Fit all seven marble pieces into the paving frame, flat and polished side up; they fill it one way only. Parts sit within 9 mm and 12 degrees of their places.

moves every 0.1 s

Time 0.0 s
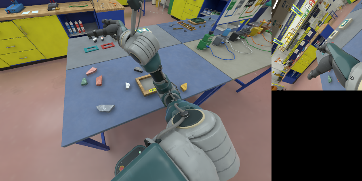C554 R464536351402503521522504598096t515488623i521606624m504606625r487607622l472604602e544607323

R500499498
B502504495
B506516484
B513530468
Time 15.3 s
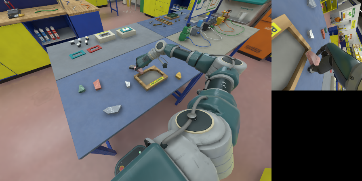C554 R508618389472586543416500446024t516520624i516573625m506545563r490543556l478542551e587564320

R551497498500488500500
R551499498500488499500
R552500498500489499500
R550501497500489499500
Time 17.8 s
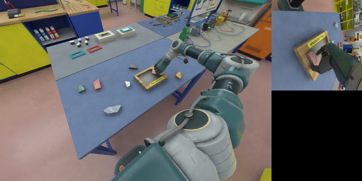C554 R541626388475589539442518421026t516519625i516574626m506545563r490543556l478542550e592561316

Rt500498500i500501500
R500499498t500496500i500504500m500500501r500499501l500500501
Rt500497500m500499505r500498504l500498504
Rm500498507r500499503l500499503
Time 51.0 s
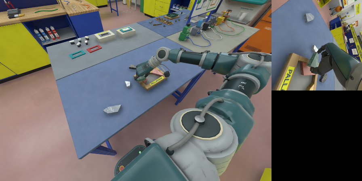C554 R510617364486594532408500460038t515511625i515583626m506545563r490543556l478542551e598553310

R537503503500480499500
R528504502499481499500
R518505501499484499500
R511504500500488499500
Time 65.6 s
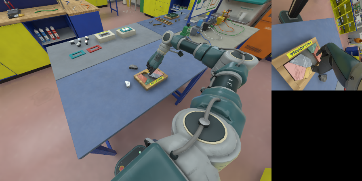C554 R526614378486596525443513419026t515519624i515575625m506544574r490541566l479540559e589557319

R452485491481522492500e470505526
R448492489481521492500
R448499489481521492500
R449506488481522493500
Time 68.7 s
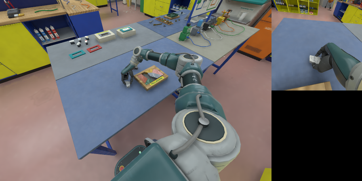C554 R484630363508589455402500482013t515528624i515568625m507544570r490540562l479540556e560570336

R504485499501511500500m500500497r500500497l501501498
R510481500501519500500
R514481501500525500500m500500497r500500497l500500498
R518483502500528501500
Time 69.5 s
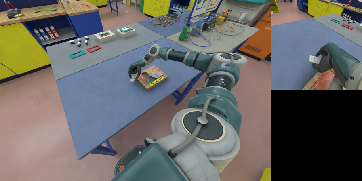C554 R496618365478589460412500548013t515528624i515568625m507544564r491541557l479541552e588560320

R524493501501529500500
R524494501500528500500
R523495501500528500500
R523496501500529500500
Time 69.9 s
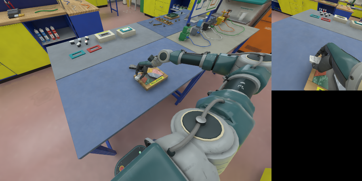C554 R505616367464589473440500580014t515528624i515568625m507545563r490542556l478542551e599553309

R523496501500529500500e516489478
R523497501500529500500e514493479
R522498501500529500500e512494481
R522500500500529500500
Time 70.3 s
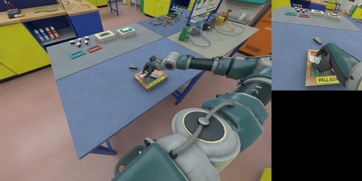C554 R515616369456589490478500598013t515528624i515567625m507545563r490542556l478542551e604549300

R522501501500529500500
R522501502500529500500
R522503502500529500500
R521505501501529500500
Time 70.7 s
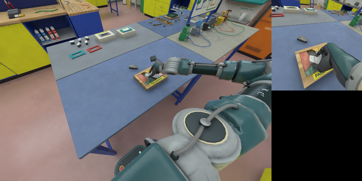C553 R525617371455589509520501598013t515528624i515567625m507545563r490542556l478542551e606549296

R519506501501528500500
R513507500500524500500
R507507500500518500500
R502505499500510500500
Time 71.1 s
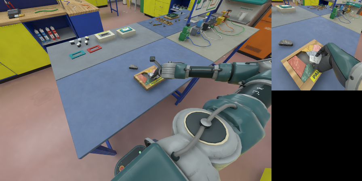C554 R531620372461589524553500585013t515528624i515567625m507545563r490542556l478542551e605550299

hold
hold
R500499499
hold
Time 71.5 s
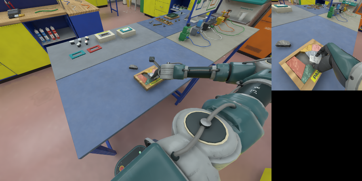C554 R531620372461589525555500583013t515528624i515567625m507545563r490542556l478542551e604550300

R498501498500502499500
R497503498499503499500
R497504498
R499503499
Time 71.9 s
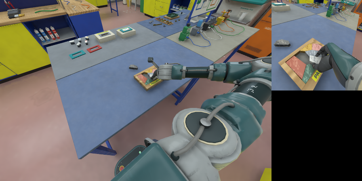C554 R531622372463589525557501582013t515528624i515567625m507545563r490542556l478542551e603551302

R500504499
R500504498
R500504498
R500503497
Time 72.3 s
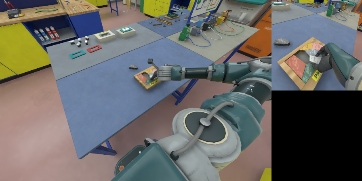C554 R531624372463589525557501582013t515528624i515567625m507545563r490542556l478542551e603551303

R501502497
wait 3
Rt501507498i501493498
Rt501500500i500499500
Rt500499500i500501500
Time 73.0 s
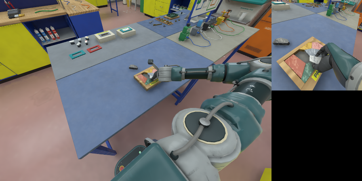C554 R531624371463589525557501582015t515527624i515569625m507545563r490542556l478542551e603551303

Rt500499500i500502500
Rt500498500i500502500
Rt500497500i500502500
Rt500496500m500499505r500499504l500499501
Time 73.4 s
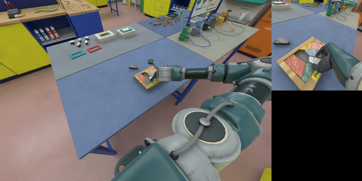C554 R531624371463589525557501582019t515524624i515571625m507545563r490542556l478542551e603551303

R500500499m500498507l501498505
Rm500498508r500499507l500499504
Rm500500506l500499503
Rr500500504l500500502
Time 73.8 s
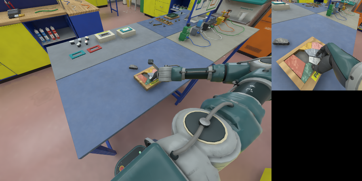C554 R531624371463589525557501582020t515522624i515572625m507543572r490540563l478540556e603551303

Rr500500502
Rm499500501r500500502l500500502
hold
Rm500500501l500500502
R498497500502500498500
R496492502505500496500l501500501
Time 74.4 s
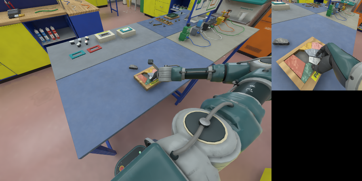C553 R531624372464590526557499582021t515522624i515572625m506543574r490540566l478540559e603551303

R494490504509500494500
R492491506512500492500
R490494507513500490500
R490496509514500490500
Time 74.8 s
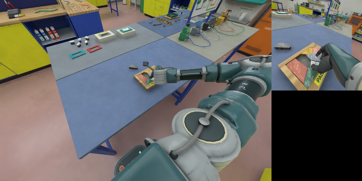C553 R529620375474588540556480580021t515522624i515572625m507543574r490540566l479540559e599554308

R490499509513500491500
R491502508511500493500
R493505506507500495500
R497508502
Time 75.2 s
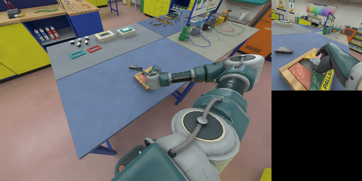C554 R526621379483583553553463576021t515522624i515572625m507543574r490540566l479540559e594558315

R500510499
R501510498
R501508498
R503503498
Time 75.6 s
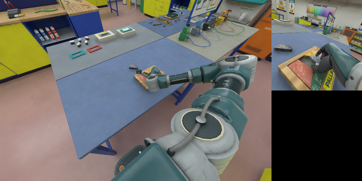C554 R526625379483583553553462576021t515522624i515572625m507543574r490540566l479540559e592559316

R504500498
R504500498
R503500498t499499500
R503500498
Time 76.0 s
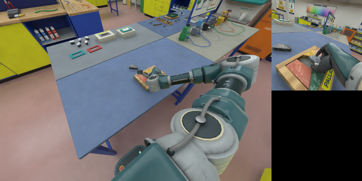C554 R527626379483583553553462576020t517523624i515572625m507543574r490540566l479540559e593559315

R503499498t497498500
hold
R499499498t496498500
R496498499
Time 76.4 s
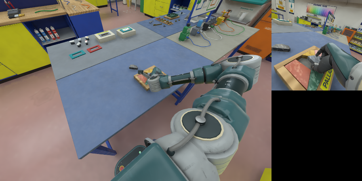C554 R528625379483583553553462576020t517523624i515572625m507543574r490540566l479540559e594558315

R495494499t496497501
R494486499t497497501
R495484499t500499500
Rt502501500
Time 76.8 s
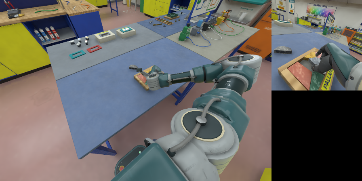C554 R526621379483583553553462576023t513520625i515572625m507543574r490540566l479540559e594558315

hold
Rt501501500
hold
R499495500500499501500t500495500i500505500
R499488501498498502500t500492500i500508500
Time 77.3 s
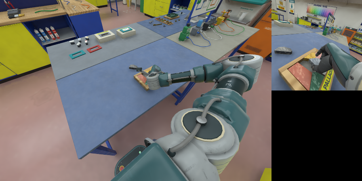C554 R526620380483583553553462576023t515520625i515573625m507543574r490540566l479540559e594558315

R496481504496496503500
R491477510495495505500i500504500
R484480519494494506500
R477486528493494506500
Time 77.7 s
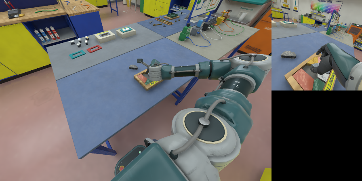C553 R522613384474585545549472582033t515514625i515580625m507543574r490540566l479540559e596555313

R473493533493494506500
R471500534493494506500
R472506533493494505500
R473511532494494505500e477505521
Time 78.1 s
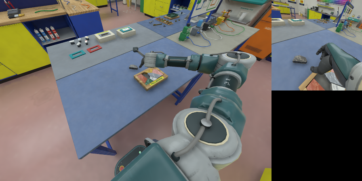C554 R509612398463587533543485589033t515513625i515580625m507543574r490540566l479540559e588558321

R476515529494494506500
R480516525494494506500
R486516517494494505500
R492514510496495504500
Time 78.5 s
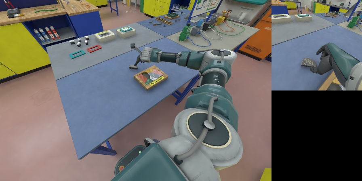C554 R500619409454586520536497593033t515513625i515580625m507543574r490540566l479540559e580560327

R497510504497497502500
R499504500499499501500
hold
hold
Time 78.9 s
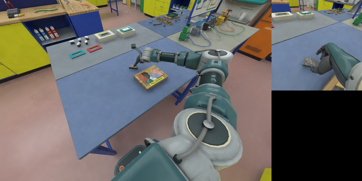C554 R499621410451586517533500594033t515513625i515580625m507543574r490540566l479540559e579561328

hold
R491507501500501500500
R483514504t500503500i500498500
R485517503500501500500t500506499i500495499
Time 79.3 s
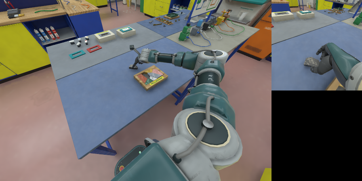C554 R496624411451586517534500594033t515514625i515580625m507543574r490540566l479540559e575562330

R494516500t500503500i500498500
R500512498t500505500i500495500
R501507498t500504500
Rt500504500i500495500
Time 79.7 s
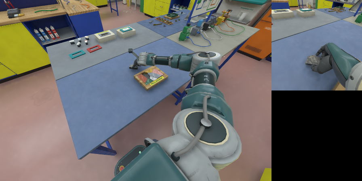C554 R494630412451585518535500594024t515520625i515574625m507543574r490540566l479540559e573565331

Rt500504500i500495500
Rt500499500
Rt500502500i500498500
Rt501508498i501493498m500500498r500500499l500500499
Rt501515497i501488497m500500497r500500497l500500497
Rt501515497i501487497m500500497
